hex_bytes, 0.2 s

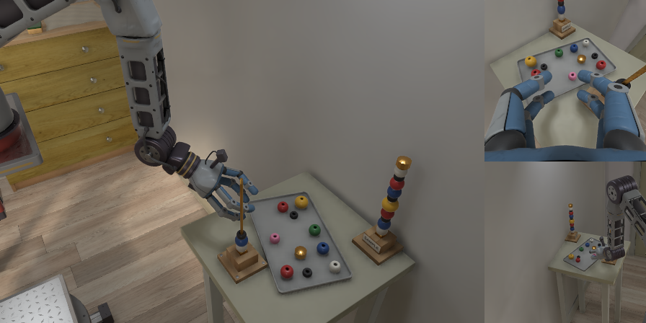R 7 656 670, 80 58 -14, -18 0 -98, 39, tips 18 -28 147, 18 27 147, -18 28 147, -18 -27 146. Camera 761, 0 62 78, 100 0 0

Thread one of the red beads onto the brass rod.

8CA6579798A178A77DB04800800800800800800800800800800800800
